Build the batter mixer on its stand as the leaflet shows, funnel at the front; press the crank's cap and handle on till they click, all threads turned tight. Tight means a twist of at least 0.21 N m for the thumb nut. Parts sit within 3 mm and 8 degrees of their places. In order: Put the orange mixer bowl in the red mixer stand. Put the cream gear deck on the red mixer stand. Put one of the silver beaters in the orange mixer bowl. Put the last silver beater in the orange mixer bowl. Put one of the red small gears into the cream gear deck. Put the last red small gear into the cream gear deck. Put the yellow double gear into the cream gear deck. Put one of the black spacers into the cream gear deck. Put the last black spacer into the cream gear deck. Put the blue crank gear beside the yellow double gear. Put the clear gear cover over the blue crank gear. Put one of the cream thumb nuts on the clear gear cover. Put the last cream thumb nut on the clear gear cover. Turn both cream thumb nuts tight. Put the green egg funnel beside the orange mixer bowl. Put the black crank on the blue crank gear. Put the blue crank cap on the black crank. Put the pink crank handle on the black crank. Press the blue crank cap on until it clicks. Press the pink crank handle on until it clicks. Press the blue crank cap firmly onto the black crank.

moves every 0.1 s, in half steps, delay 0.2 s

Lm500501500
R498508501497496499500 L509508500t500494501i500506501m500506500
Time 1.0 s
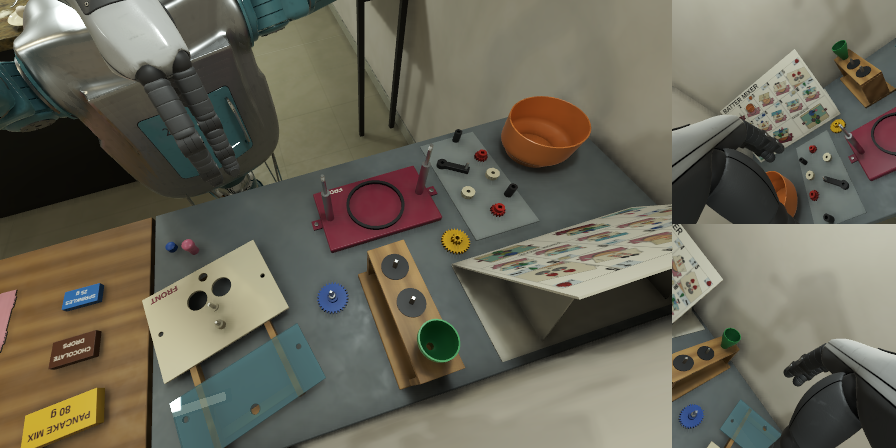C560 R459545305500600500552500415096t515488623i521606624m504606625e379524313 L531558402500600500448500586096t515512623i521394624m504394625e515568465

R497518504496492497500 L522520499496500497500t500489501i500511501m500512500
R496534509493484495500 L543538500494500497500t500489501i500512501m500512500e485526526
R494550514488476490500 L562556501493500495500t500488500i500512500m500512500
R492560515487470489500 L573568502490500494500t500488500i500511500m500512500
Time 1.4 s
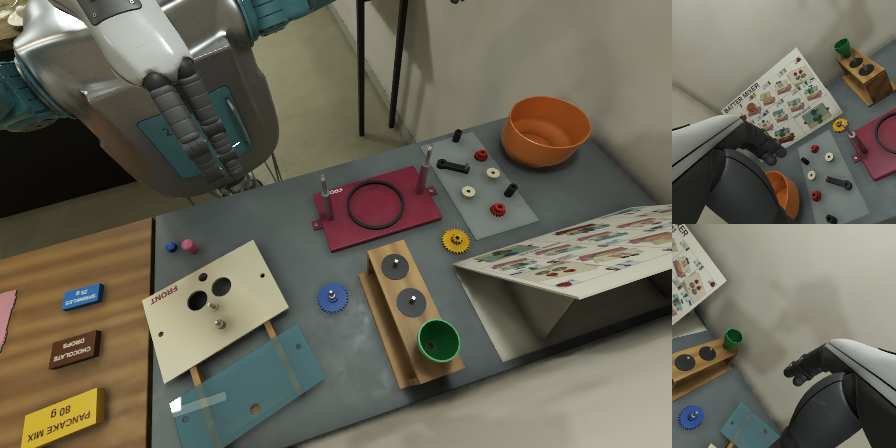C560 R459549306502600497557496418096t515488623i521606624m504606625e376525310 L535562402501600498448502586082t515502624i521405626m504405625e513571468

R490562515486468487500e452526457 L577570500489500492500t500488500i500510500m500512500e478542527
R488564515486468487500 L580572501489498492500t500488500i500511500m500512500e484546513
R489566517488468486500 L580572498487500493500t500489500i500511500m500512500
R490568515491468487500 L579574499489500492500t500490500i500512500m500512500
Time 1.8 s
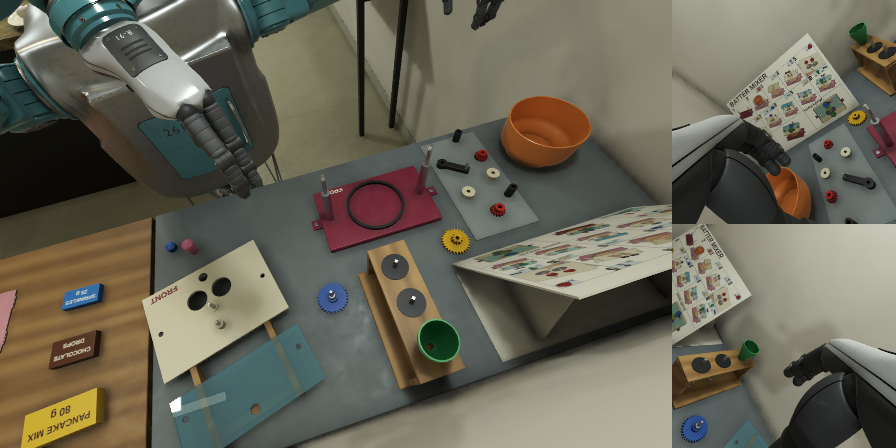C560 R457562309513598488573482434096t515488623i521606624m504606625e366531301 L551577402506599491448511585053t515488625i521419626m504420625e509579473

R490566515490468485500 L579572499489500492500t500491500i500506500m500505500
R490566515492468484500 L580572501489498492500t500497500i500505500m500504500
R490566515492470484500 L580574501489498492500t500497500
R490566515493470483500 L581574500489500492500t500497499i500505499m500503499
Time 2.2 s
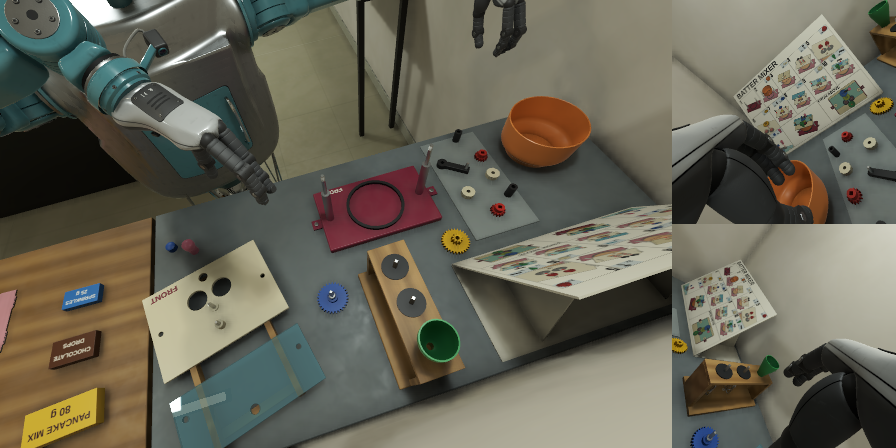C560 R455576312527595485584469455096t515488623i521606624m504606625e358543293 L568592402510598483449520584032t515477625i521430626m504430625e507583474

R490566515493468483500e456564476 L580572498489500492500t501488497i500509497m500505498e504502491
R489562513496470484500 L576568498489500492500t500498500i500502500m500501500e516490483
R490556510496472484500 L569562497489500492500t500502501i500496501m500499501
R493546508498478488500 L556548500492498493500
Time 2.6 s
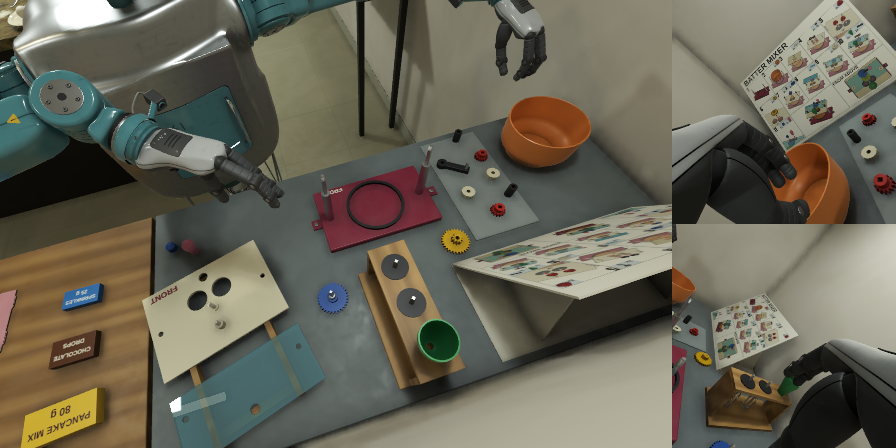C560 R454589315542590488587457476096t515488623i521606624m504606625e349556288 L585608401515596475450529582019t516470623i521437624m504434624e509582472

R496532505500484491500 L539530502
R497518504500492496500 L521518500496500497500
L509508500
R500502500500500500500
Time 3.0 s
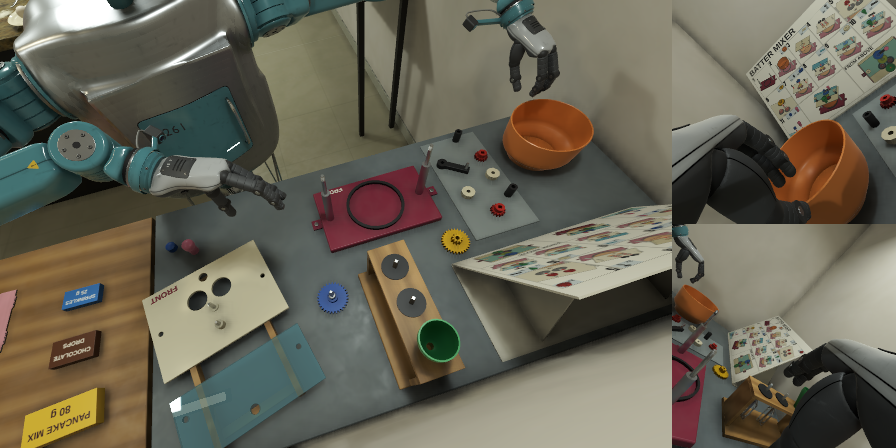C560 R453597317549587493586450487096t515488623i521606624m504606625e344566287 L594615401518594471451534580027t515474624i521432625m504432625e513581468

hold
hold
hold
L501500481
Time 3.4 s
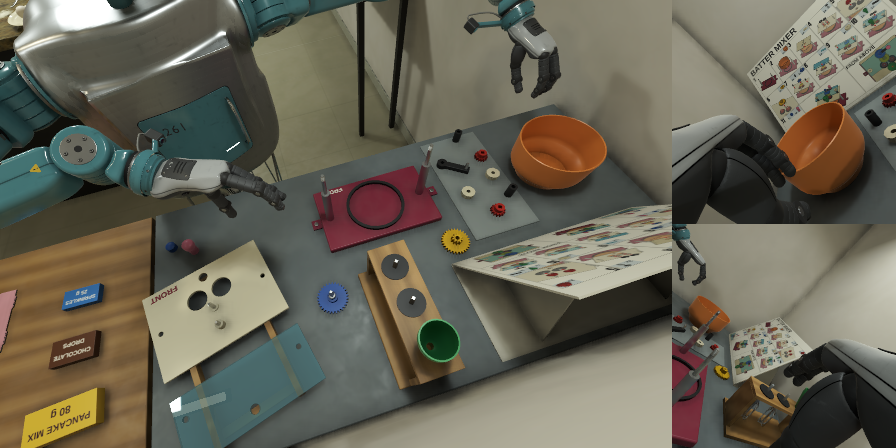C560 R453597317549587493586450487096t515488623i521606624m504606625e344566287 L594615401518594471451534580027t515474624i521432625m504432625e513581468

L504500461
L508498439
L508500430
L507500440
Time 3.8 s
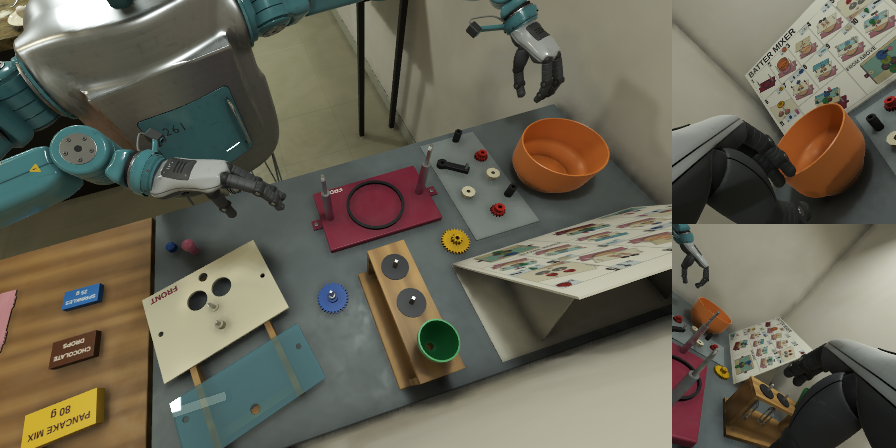C560 R453597317549587493586450487096t515488623i521606624m504606625e344566287 L596615392518594471451534580027t515474624i521431625m504432625e515578464

L504500461
L503500480
hold
hold
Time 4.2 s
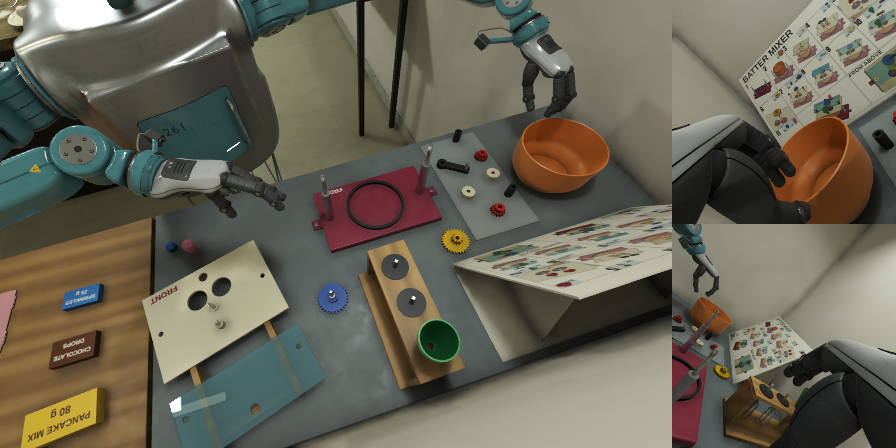C560 R453597317549587493586450487096t515488623i521606624m504606625e344566287 L596616384518594471451534580027t515474624i521431625m504432625e519573458

hold
L499510494
L498522488
R500500500 L497532486
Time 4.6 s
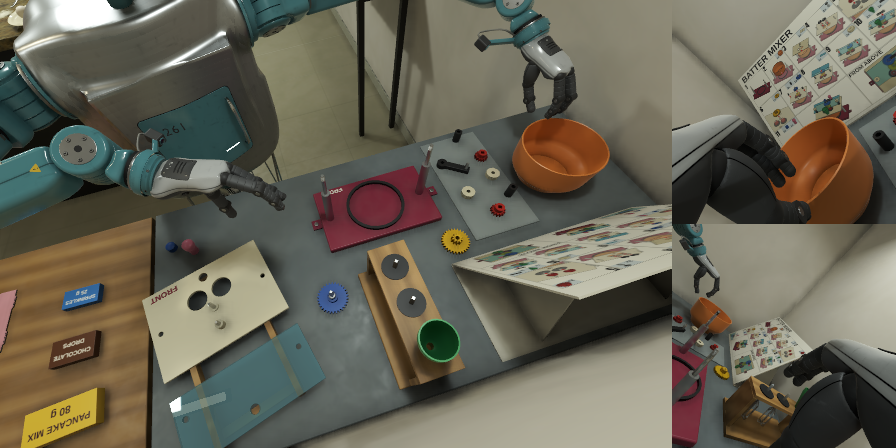C560 R453597317549587493586450487096t515488623i521606624m504606625e344566287 L596616384518594471451534580027t515474624i521431625m504432625e519573458

L497538490
L499536494
L500534500
L500528500
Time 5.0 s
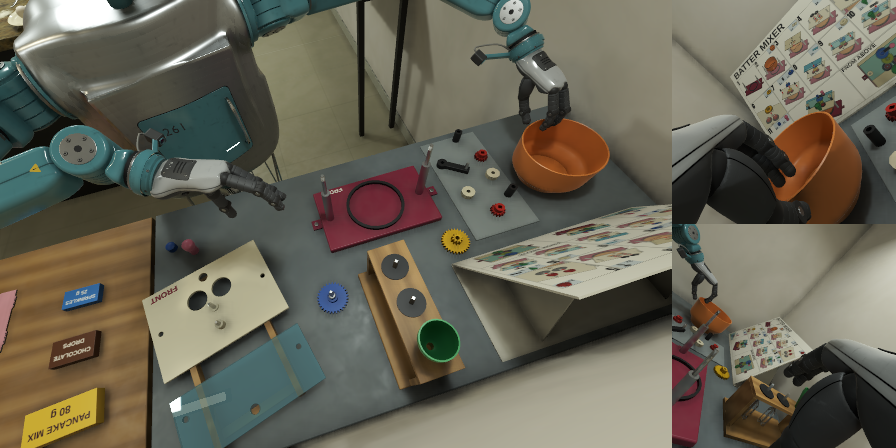C560 R453597317549587493586450487096t515488623i521606624m504606625e344566287 L596624382518594471451534580027t515474624i521431625m504432625e520572456

L500522500
L500512500
hold
hold
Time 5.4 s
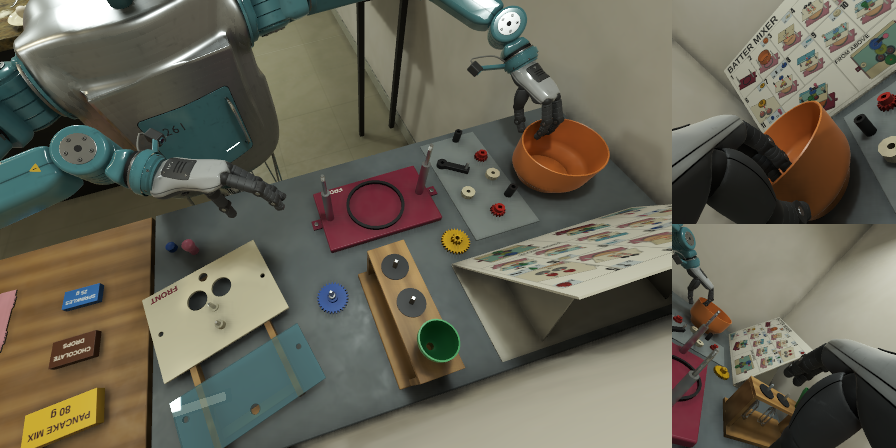C560 R453597317549587493586450487096t515488623i521606624m504606625e344566287 L596628382518594471451534580027t515474624i521431625m504432625e520572454

L500500500
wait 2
Lt500494500i500505500m500505500
hold
Li500505500m500505500
Lt500496500i500505500m500505500
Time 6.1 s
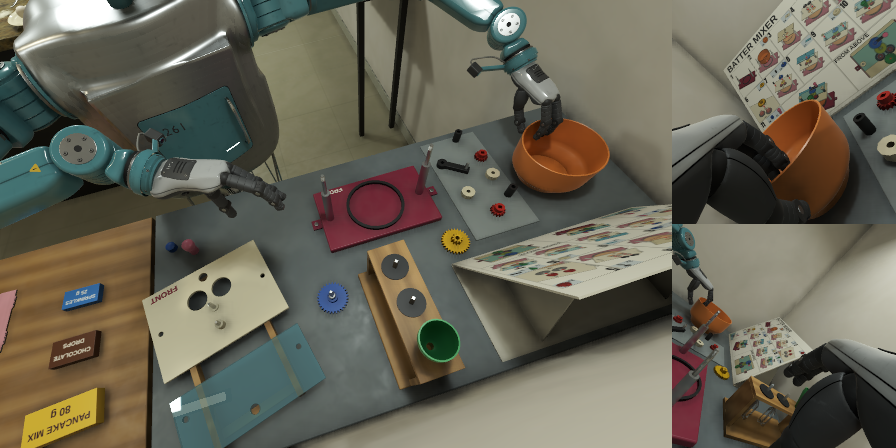C560 R453597317549587493586450487096t515488623i521606624m504606625e344566287 L596628382518594471451534580020t515470625i521435626m504436625e520572454

Lt500496500i500505500m500505500
Lt500496500i500506500m500505500
Lt500495500i500506500m500505500
Lt499495500i500506500m500505500
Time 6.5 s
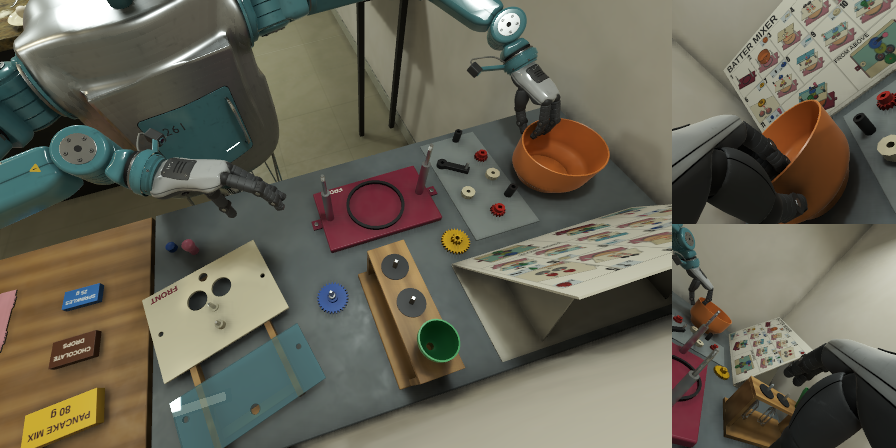C560 R453597317549587493586450487096t515488623i521606624m504606625e344566287 L596628382518594471451534580009t516466625i521441626m504442626e520572454

Lt499495500i500506500m500506500
Lt500494498i500505498m500503499
Lt502481492i499512494m500506496
Lt504470485i498518490m501510494
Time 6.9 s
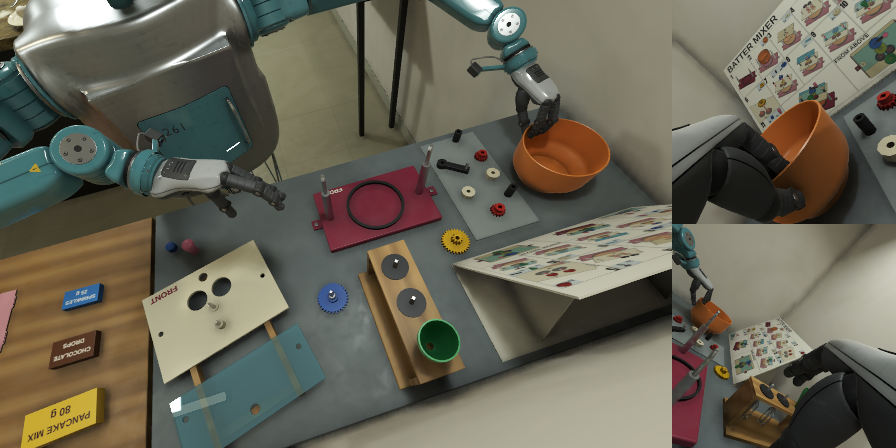C560 R453597317549587493586450487096t515488623i521606624m504606625e344566287 L596628382518594471451534580002t515463625i521447626m504446626e520572454

L500490500t505467482i498521489m501511493
L499470498t504468483i497522489m500512493
L484448495500504500500m500513493
L457430491500510500500t504469484
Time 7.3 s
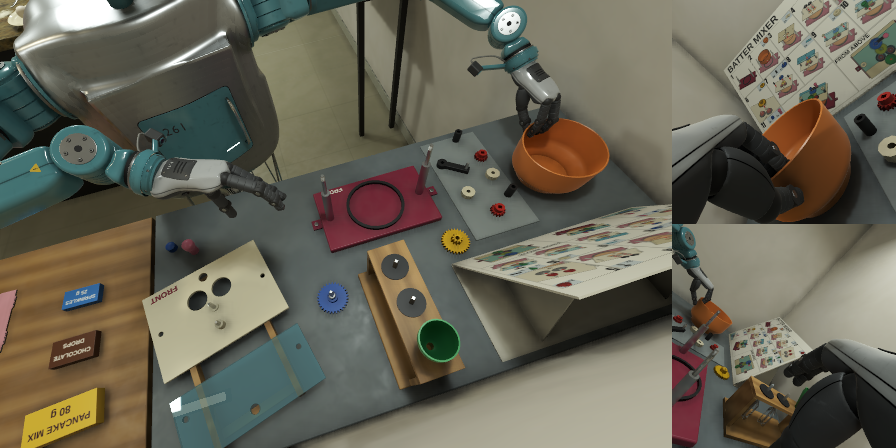C560 R453597317549587493586450487096t515488623i521606624m504606625e344566287 L596626382518594471451534580000t516459623i522447625m504445625e520572455

L434424487499514498500t505468483i497524488m501514493
L423426487499516498500t505466481i497524487m499515492
L416430486499516498500
L412434483497516499500
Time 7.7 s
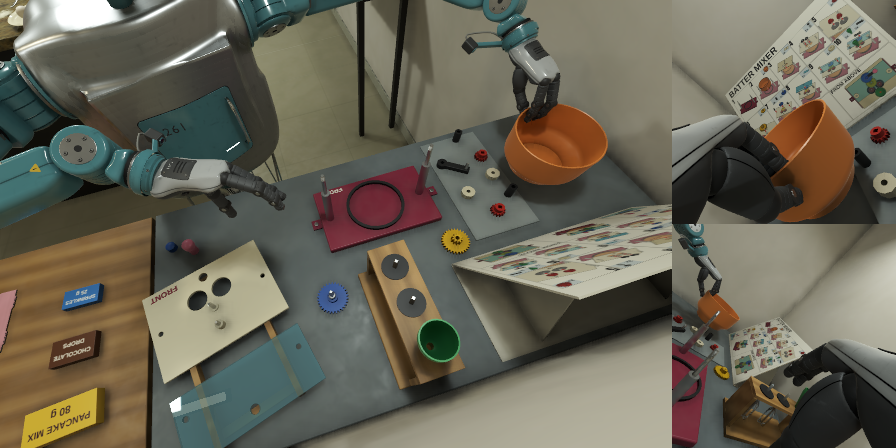C560 R453597317549587493586450487096t515488623i521606624m504606625e344566287 L584611379516594469458534584000t515460624i522447625m503445625e516578463

L409436482497516499500
L409436482499516498500e488510515
L408438481500516500500e492502511
L408438481498516501500e495502507
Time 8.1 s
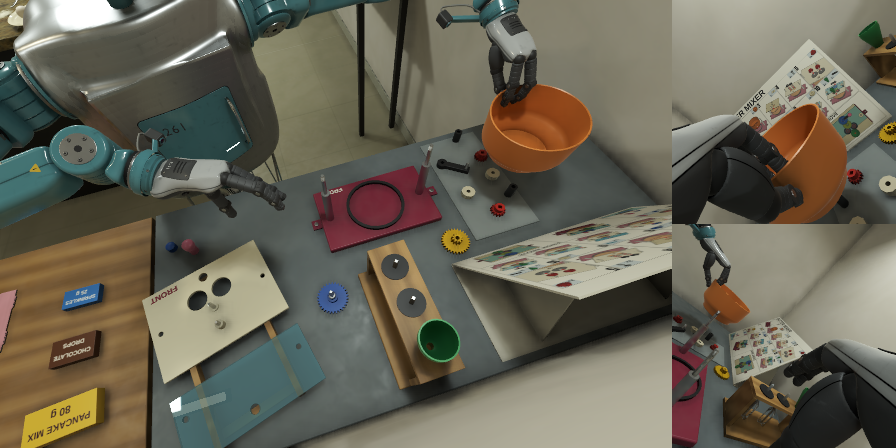C560 R453597317549587493586450487096t515488623i521606624m504606625e344566287 L565597376514593467468536588000t515460624i521447625m501447625e512583468

L408438481498516501500e499498503
L409436482498516501500
L408438481498516501500
L408436481497518499500
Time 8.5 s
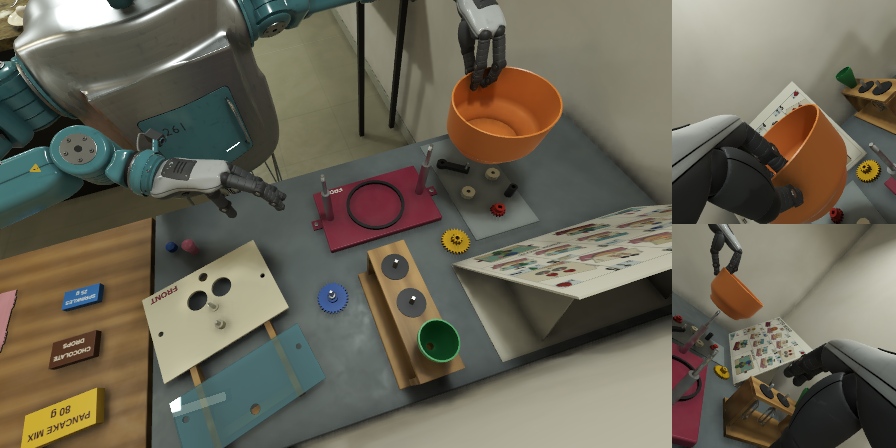C560 R453597317549587493586450487096t515488623i521606624m504606625e344566287 L546584372510593465478536591000t515460624i521447625m501447625e512582469

L407448482497520499500
L402468482497522499500
L409506482497524499500
L426550485498526501500
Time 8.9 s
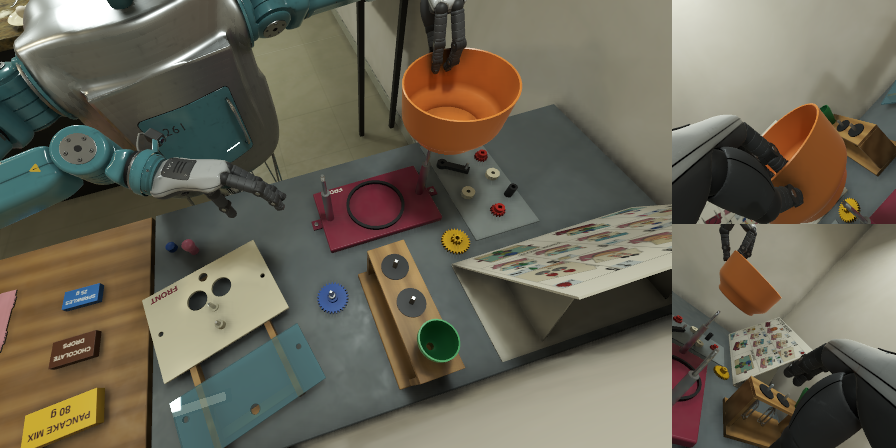C560 R453597317549587493586450487096t515488623i521606624m504606625e344566287 L525574368506593463491538592000t515460624i521447625m501447625e514579466

L447584490498528501500e479532525
L465602494496524500500
L478608496496520500500t504465481i498525486m504514492
L487610498498520501500
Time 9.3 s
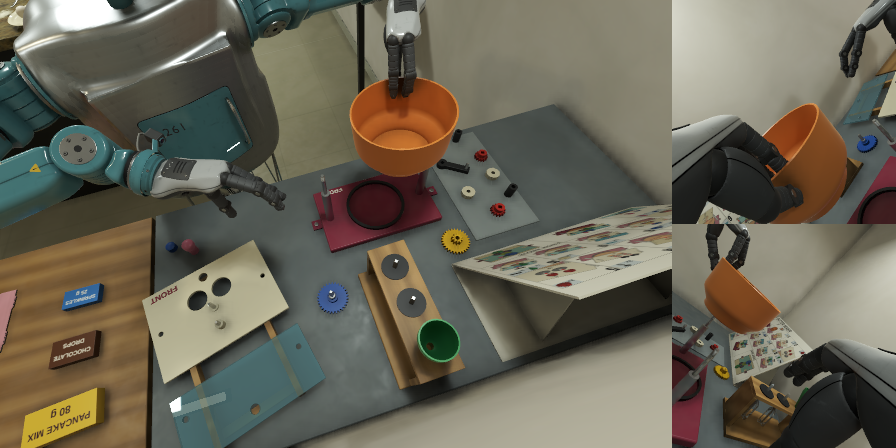C560 R453597317549587493586450487096t515488623i521606624m504606625e344566287 L513589365499592461508539592000t515460624i521447625m501447625e510585470

L493606499500518500500
L497598499497514499500e484514513
L497580499497510499500
L500556500500506500500
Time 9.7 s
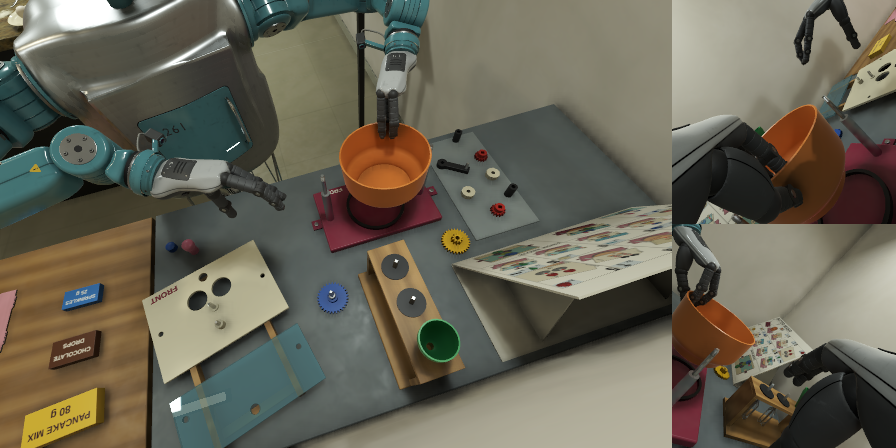C560 R453597317549587493586450487096t515488623i521606624m504606625e344566287 L510611365494592460520540590000t515460624i520447625m501447625e506590474

L500530500
Lm504515491
L500502500
hold
